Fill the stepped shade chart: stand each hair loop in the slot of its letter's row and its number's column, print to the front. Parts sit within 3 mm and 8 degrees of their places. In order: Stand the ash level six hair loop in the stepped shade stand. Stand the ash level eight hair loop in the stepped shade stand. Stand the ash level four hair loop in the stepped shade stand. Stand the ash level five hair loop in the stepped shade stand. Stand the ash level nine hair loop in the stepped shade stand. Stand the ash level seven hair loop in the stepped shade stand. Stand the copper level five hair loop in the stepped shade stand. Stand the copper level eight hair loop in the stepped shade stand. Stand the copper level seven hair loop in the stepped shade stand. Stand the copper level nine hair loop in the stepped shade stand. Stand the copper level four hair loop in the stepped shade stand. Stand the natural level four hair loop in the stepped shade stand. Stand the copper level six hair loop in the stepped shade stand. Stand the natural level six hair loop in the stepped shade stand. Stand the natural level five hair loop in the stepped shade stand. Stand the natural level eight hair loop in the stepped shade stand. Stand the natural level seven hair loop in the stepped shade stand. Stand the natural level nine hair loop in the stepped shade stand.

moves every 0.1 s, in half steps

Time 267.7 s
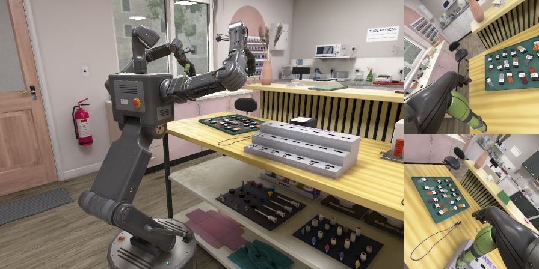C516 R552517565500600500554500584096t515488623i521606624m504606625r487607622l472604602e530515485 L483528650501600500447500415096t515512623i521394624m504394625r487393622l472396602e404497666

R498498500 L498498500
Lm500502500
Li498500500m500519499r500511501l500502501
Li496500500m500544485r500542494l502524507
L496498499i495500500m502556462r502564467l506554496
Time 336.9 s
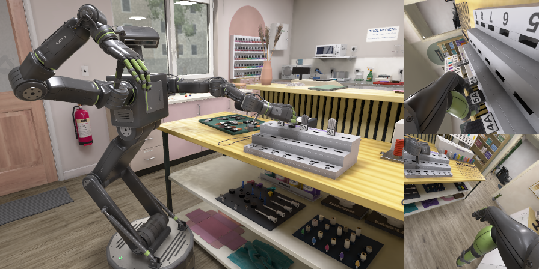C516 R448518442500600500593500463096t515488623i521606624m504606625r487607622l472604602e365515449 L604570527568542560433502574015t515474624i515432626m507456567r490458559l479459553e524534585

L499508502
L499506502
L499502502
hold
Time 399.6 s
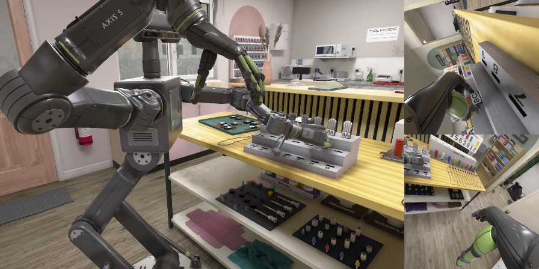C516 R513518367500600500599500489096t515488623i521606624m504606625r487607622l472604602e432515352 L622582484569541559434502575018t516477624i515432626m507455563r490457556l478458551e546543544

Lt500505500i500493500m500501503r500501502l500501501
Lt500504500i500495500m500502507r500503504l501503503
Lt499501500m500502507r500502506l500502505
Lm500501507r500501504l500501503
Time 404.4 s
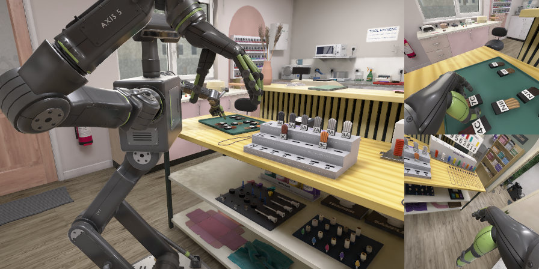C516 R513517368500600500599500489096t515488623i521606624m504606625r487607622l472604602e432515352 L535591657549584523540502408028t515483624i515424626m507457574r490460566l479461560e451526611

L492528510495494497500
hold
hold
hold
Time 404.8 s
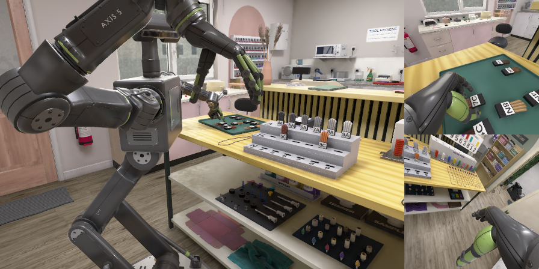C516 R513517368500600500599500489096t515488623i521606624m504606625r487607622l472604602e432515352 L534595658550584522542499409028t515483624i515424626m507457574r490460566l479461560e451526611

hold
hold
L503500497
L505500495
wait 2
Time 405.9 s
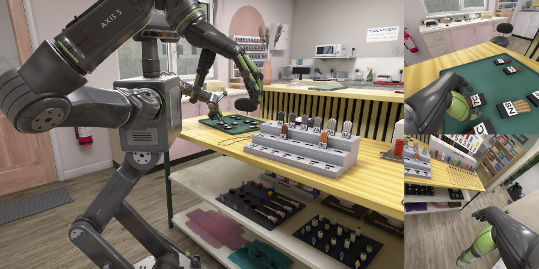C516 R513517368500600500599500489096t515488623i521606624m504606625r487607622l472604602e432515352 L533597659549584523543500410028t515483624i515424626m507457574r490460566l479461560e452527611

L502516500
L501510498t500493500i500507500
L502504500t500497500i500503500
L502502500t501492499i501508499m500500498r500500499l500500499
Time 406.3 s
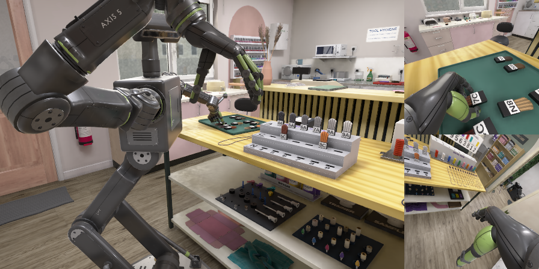C516 R513517368500600500599500489096t515488623i521606624m504606625r487607622l472604602e432515352 L533600659549584523543500410023t515480624i515427626m507457574r490460566l479461560e454527612

Lt500496500i500506500m499500500r500501500l501500500
hold
Lt500501500i500501500r500500501
Lt500498500i500503499
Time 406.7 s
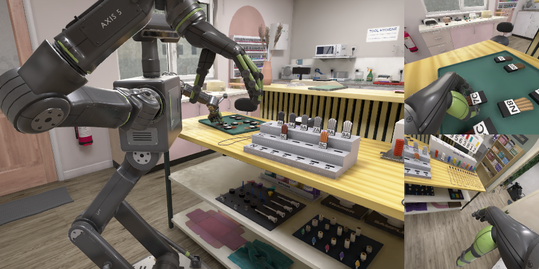C516 R513517368500600500599500489096t515488623i521606624m504606625r487607622l472604602e432515352 L533600659549584523543500410017t515476624i515432626m506457574r490460566l479461559e454527612

Lt501493499i501507498m500500498r500499498l500500498
L502500500t501489497i501510497m501500497r500500497
Ll500500497
Lt500489497i501511497m500500497r500500497l501500497
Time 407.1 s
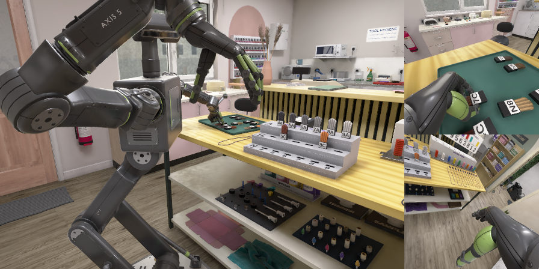C516 R513517368500600500599500489096t515488623i521606624m504606625r487607622l472604602e432515352 L533600659549584523543500410015t515475624i515433625m507457571r491460563l479461557e454527612

L503488495502502501500m500500497r500500497
L504470493503504503500m500500497l501500498e487502497
L510454481508512506500t501489498m500500497r500500497l500500498
L516444467515520511500
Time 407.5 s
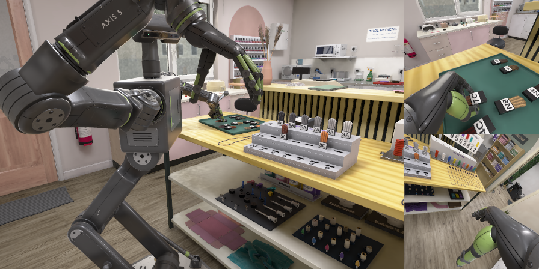C516 R513517368500600500599500489096t515488623i521606624m504606625r487607622l472604602e432515352 L535593656548585524537506407015t515475624i515433625m507457567r491460560l479461554e452527611

L523446453520526513500m500500497r499500497l500500498
L529454443520528515500
L533458438520528515500m500500497r500499498l500499498
L537462435522528513500
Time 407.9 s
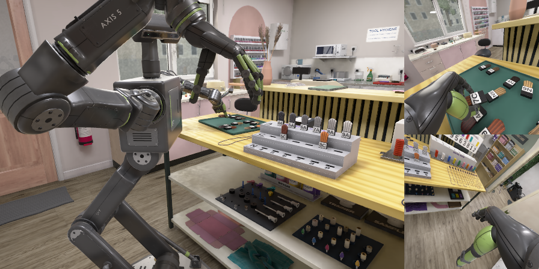C516 R513517368500600500599500489096t515488623i521606624m504606625r487607622l472604602e432515352 L541583644543586528515524404015t515475624i515433625m507457564r490460558l479460552e451525611

L538464432522528513500
L540464430520528513500m500499499r499499499l500499499
L541464427520526513500
L541464427520526513500
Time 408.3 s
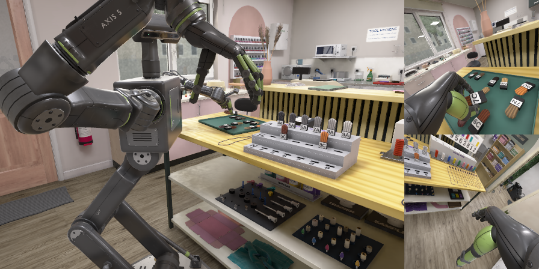C516 R513517368500600500599500489096t515488623i521606624m504606625r487607622l472604602e432515352 L549575628540585533493539408015t515475624i515433625m507456563r490459557l478459551e456525612

L541464425520528515500m500499499r500498499l500499500
L543464425522528515500
L544464423522528513500
L544464421522528513500
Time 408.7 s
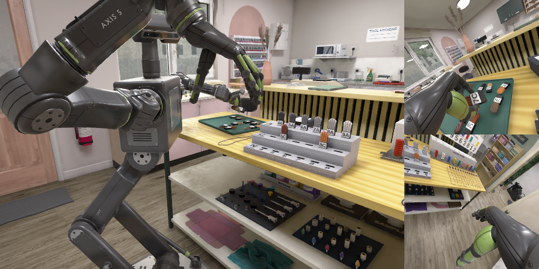C516 R513517368500600500599500489096t515488623i521606624m504606625r487607622l472604602e432515352 L558567612539584539469551420016t515475624i515433625m507455562r490457556l478458551e466528613

L545464418520528513500
L545462418520526513500
L545462418522526513500
L546462416522528513500
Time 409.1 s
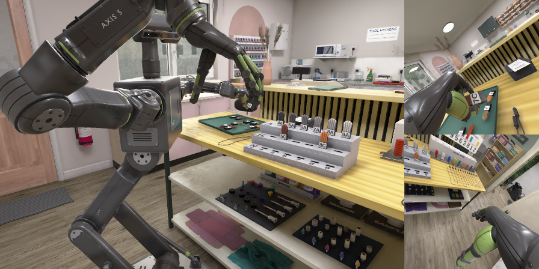C516 R513517367500600500599500489096t515488623i521606624m504606625r487607622l472604602e432515352 L568559594538581544448558437016t515475624i515433625m507455562r490457556l478458551e481534612

L546462414522528513500
L545464412522528513500e584514474
L545466412521528511500
L545468412523528510500
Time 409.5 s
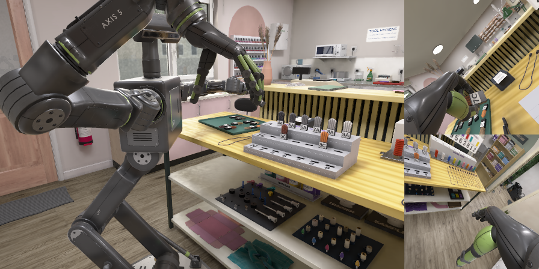C516 R513517367500600500599500489096t515488623i521606624m504606625r487607622l472604602e432515352 L579551574540577549432561460016t515475624i515433625m507455562r490457556l478458551e500538607

L543472410522526513500
L541472411522526513500
L541476411522526513500e570492453
Re497496503 L539480409522528513500e563486447
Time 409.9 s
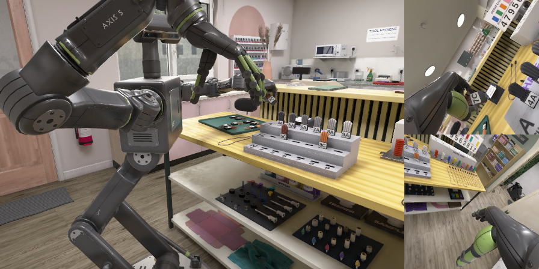C516 R513517367500600500599500489096t515488623i521606624m504606625r487607622l472604602e432516352 L587546557542573554421559482016t515475624i515433625m507455562r490457556l478458551e517538596

L537484410522528513500e559488448
L535490410521526511500e555488442
L530498410524526512500
L527504412524528512500
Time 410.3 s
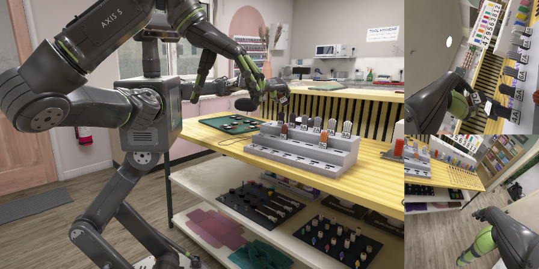C516 R513517367500600500599500489096t515488623i521606624m504606625r487607622l472604602e432515352 L595544537546568557414551508016t515475624i515433625m507455562r490457556l478458551e530535584

L526514415522528513500
L524520417522526513500
L523526422522526513500e531492451
L522532426522526513500
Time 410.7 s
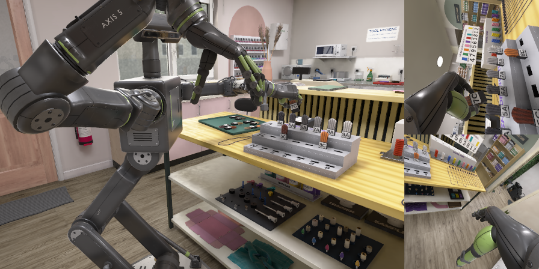C516 R513518367500600500599500489096t515488623i521606624m504606625r487607622l472604602e432515352 L602549516551562559414536537016t515475624i515433625m507455562r490457556l478458551e538534572

L520538433522526513500
L519546437522526513500
L519552446520526513500
L517556454522526513500
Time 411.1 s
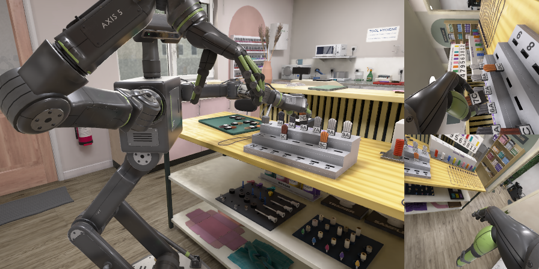C516 R513518367500600500599500489096t515488623i521606624m504606625r487607622l472604602e432515352 L607558503556558559419521555016t515475624i515433625m507455562r490457556l478458551e542536563

L517558463522526513500
L516562467522526513500e506508482
L514558476518522512500
L513548488510514508500
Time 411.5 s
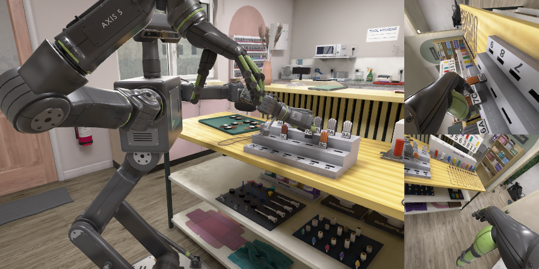C516 R513517367500600500599500489096t515488623i521606624m504606625r487607622l472604602e432515352 L611572495561554558430503571016t515475624i515433625m507455562r490457556l478458551e544539558

L507532496505506503500
L502512501
L499500502500502500500
hold
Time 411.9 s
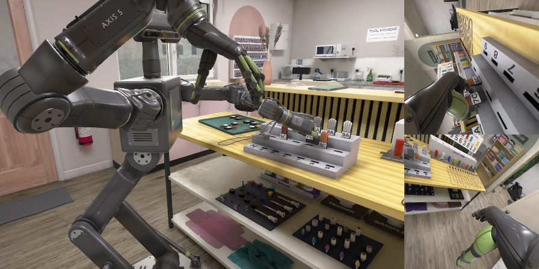C516 R513517367500600500599500489096t515488623i521606624m504606625r487607622l472604602e432515352 L612576495562554557432500574016t515475624i515433625m507455562r490457556l478458551e544541557

hold
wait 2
L497496505
L495496505
hold
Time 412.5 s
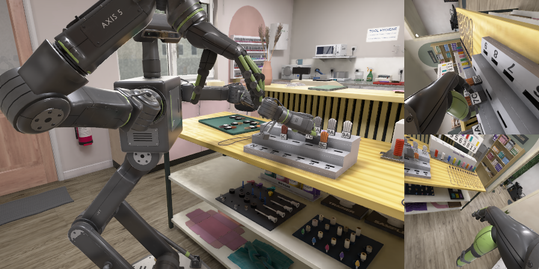C516 R513517367500600500599500489096t515488623i521606624m504606625r487607622l472604602e432515352 L612576495562554557432500574016t515475624i515433625m507455562r490457556l478458551e544540558

hold
hold
L498502500
L498508500
L499510502498498500500
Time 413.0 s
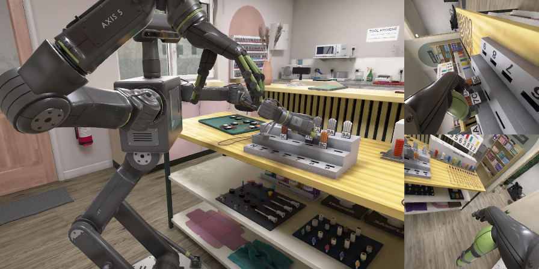C516 R513518367500600500599500489096t515488623i521606624m504606625r487607622l472604602e432515352 L612577495562554557432500573016t515475624i515433625m507455562r490457556l478458551e544541558

L499508502
L499508502
L499510502
L499510502
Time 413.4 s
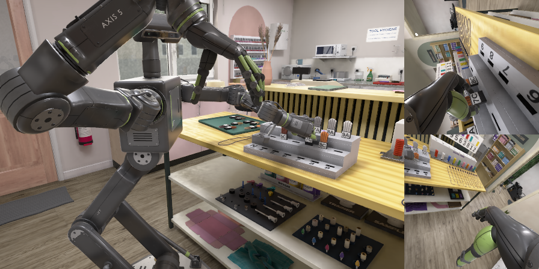C516 R513518367500600500599500489096t515488623i521606624m504606625r487607622l472604602e432515352 L612580495561554557432500573016t515475624i515433625m507455562r490457556l478458551e543543558

L499508502
L499508502
L499508502
L499508502
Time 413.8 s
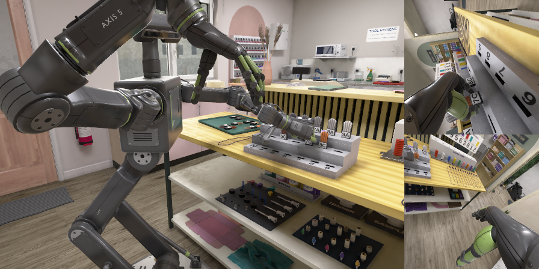C516 R513518367500600500599500489096t515488623i521606624m504606625r487607622l472604602e432515352 L612582495561554558432500573016t515475624i515433625m507455562r490457556l478458551e543544557

hold
hold
Lt500489497i502510498
Lt500495499i501505499
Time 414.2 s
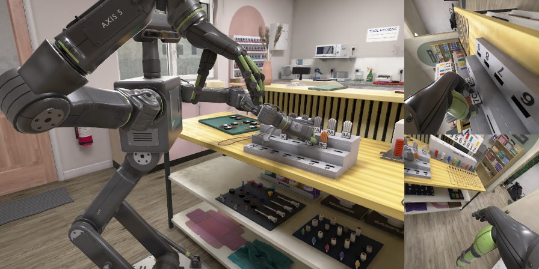C516 R513517367500600500599500489096t515488623i521606624m504606625r487607622l472604602e432515352 L612583495561554558432500573016t515475624i515433625m507455562r490457556l478458551e543544557

Lt500501500i499500500
Lt500503500i499498500
Lt500504500i500496500
hold
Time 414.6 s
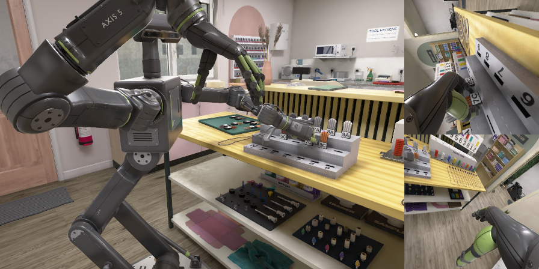C516 R513518367500600500599500489096t515488623i521606624m504606625r487607622l472604602e432515352 L612583495561554557432500573019t515477624i515431625m507455562r490457556l478458551e543544557

Lm500501502r500501501l500501501
Li500498500m500501506r500501502l500500503
Lm500500507r500502506l500501504
L489490499498498499500m500499507r500501504l501503504
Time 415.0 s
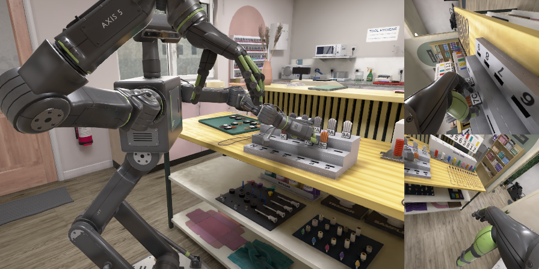C516 R513518367500600500599500489096t515488623i521606624m504606625r487607622l472604602e432515352 L612583495561554558432500573022t514479624i515428625m507456567r490458558l478459554e543544557

L476476494495496497500i500499500m500500506r500503504l501502505
L467460500488488495500m500500502r500502503
L465446515479480491500m500500502r500501503e499486511
L469442533475476490500m500500502l500500502e495482522
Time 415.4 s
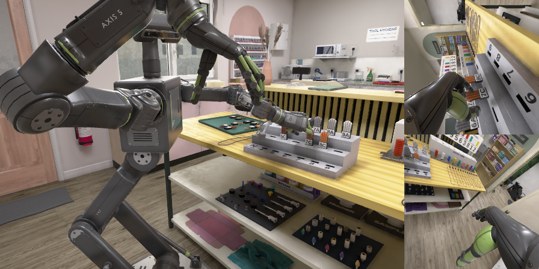C516 R513518367500600500599500489096t515488623i521606624m504606625r487607622l472604602e432515352 L606575495559557557426510566023t514479624i515427625m507456572r490461563l479461558e543543559

L472442544474474488500t500501500i500499500r500500502
L477446554475474490500r500499502
L480446559475474490500
L484448564474474488500
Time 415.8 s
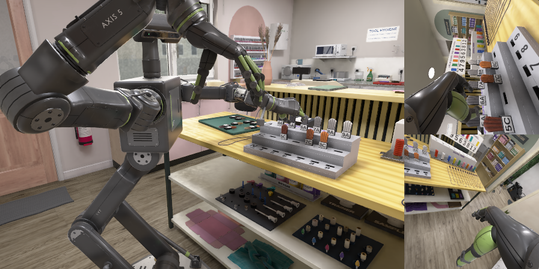C516 R513517367500600500599500489096t515488623i521606624m504606625r487607622l472604602e432515352 L601563506553564556416528547024t514480624i515426625m507456574r490460566l478461560e540541566

L486452568476474488500
L490454573477474490500
L493456576475474490500e476488543
L494460580475474490500e473490546
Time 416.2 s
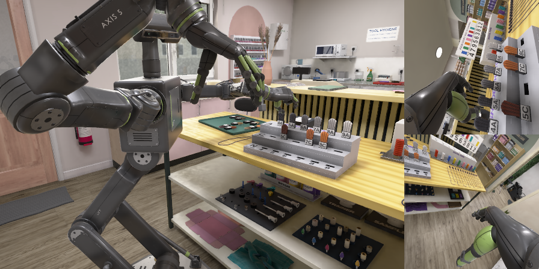C516 R513517367500600500599500489096t515488623i521606624m504606625r487607622l472604602e432515352 L598552524547571552412544520024t514480624i515426625m507456574r490460566l478461560e535539576

L495464584475474490500e469494547
L496476590475474490500e463500549
L499484593477472490500e460502552
L500496595477472490500e458506546
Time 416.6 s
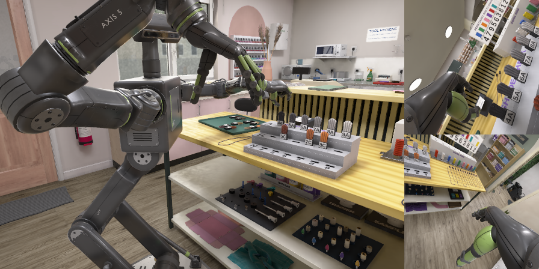C516 R513518367500600500599500489096t515488623i521606624m504606625r487607622l472604602e432515352 L597548543543577547415552493024t514480624i515426625m507456574r490460566l478461560e527539587

L502506595475474490500e452512547
L504512594474474488500e450510546
L504518594476474488500e451508542
L503524592477474490500e455506534
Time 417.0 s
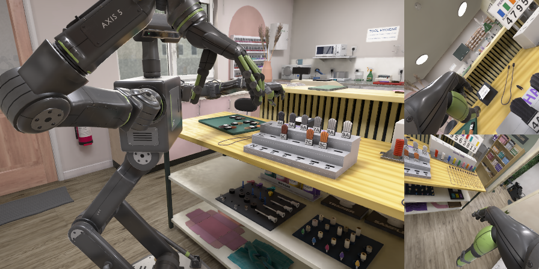C516 R513517367500600500599500489096t515488623i521606624m504606625r487607622l472604602e432515352 L598551561542581541422555470024t514480624i515426625m507456574r490460566l478461560e516541597

L503528590475474490500e455502532
L504528588475474490500
L506532587475472490500
L506534585475472490500
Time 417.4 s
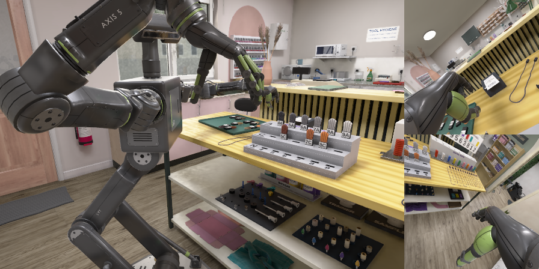C516 R513517367500600500599500489096t515488623i521606624m504606625r487607622l472604602e432515352 L598559583540586533438552441024t514480624i515426625m507456574r490460566l478461560e507542603

L505536583477474490500
L505536581476474488500
L505536581476474488500
L504534580477474490500
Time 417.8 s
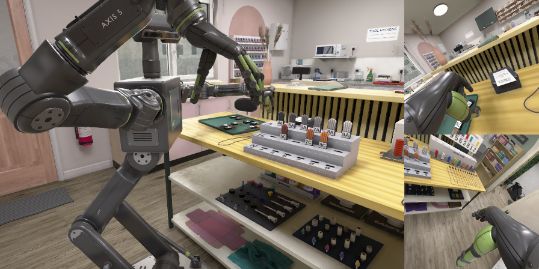C516 R513517367500600500599500489096t515488623i521606624m504606625r487607622l472604602e432515352 L599567601542587525456544422024t514480624i515426625m507456574r490460566l478461560e501542606

L503534576475474490500
L504536573475472490500
L503534574477472490500
L502536570477474490500
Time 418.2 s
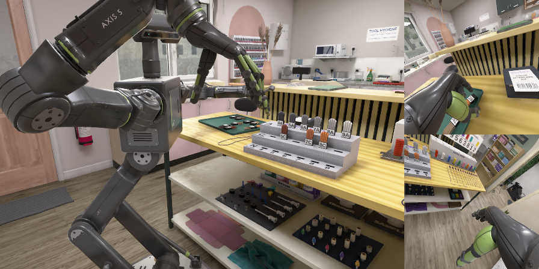C516 R513517367500600500599500489096t515488623i521606624m504606625r487607622l472604602e432515352 L600576617545588517476530408024t514480624i515426625m507456574r490460566l478461560e499543607

L501536566476474488500
L501536562476472488500e503504497
L501540560477472490500e507502496
L500542556477474490500
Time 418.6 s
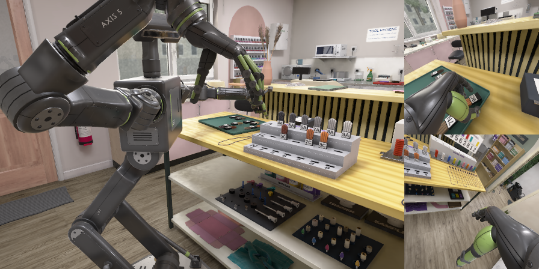C516 R513517368500600500599500489096t515488623i521606624m504606625r487607622l472604602e432515352 L600585631550586511498513401024t514480624i515426625m507456574r490460566l478461560e499544606

L499544552477474490500
L498544542481478490500
L499542529488486495500
L498528517495492497500
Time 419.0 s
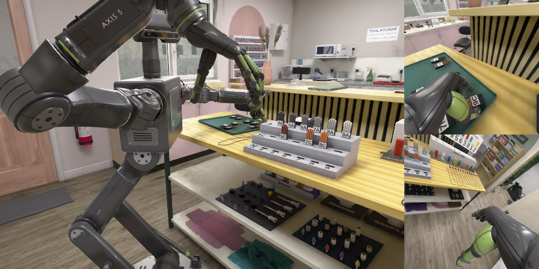C516 R513517368500600500599500489096t515488623i521606624m504606625r487607622l472604602e432515352 L600594639554584507512501401024t514480624i515426625m507456574r490460566l478461560e501547605

hold
hold
hold
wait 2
L501498498
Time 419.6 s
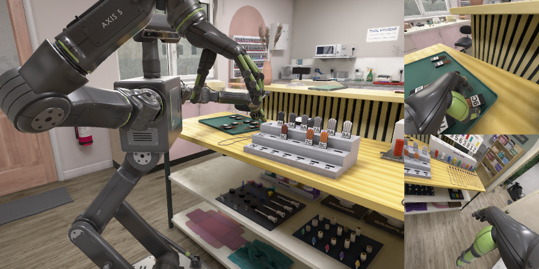C516 R513517368500600500599500489096t515488623i521606624m504606625r487607622l472604602e432515352 L600595639554584508513501401024t514480624i515426625m507456574r490460566l478461560e501548605

hold
hold
L498500500
L497506505498500500500
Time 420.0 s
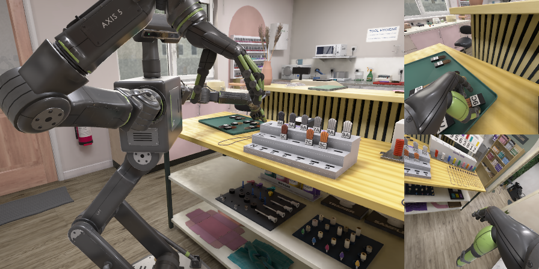C516 R513517368500600500599500489096t515488623i521606624m504606625r487607622l472604602e432515352 L600595639554584508513501401024t514480624i515426625m507456574r490460566l478461560e502548605

L496514509
L498520507
L499522502
L500516500
